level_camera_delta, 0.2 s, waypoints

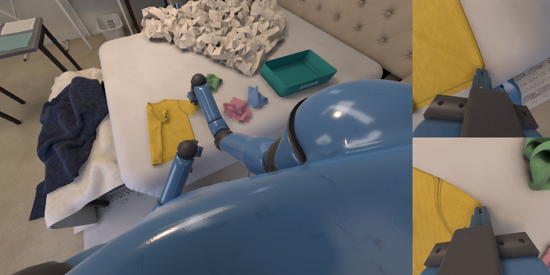R -72 674 621, -16 95 27, 86 0 50, 3. L -63 682 297, 3 91 41, 96 8 -26, 2. Base. Camera 691, 0 88 48, 100 0 0

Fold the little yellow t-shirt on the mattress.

R495485500499500500501 L496496500501500497501 B499500500
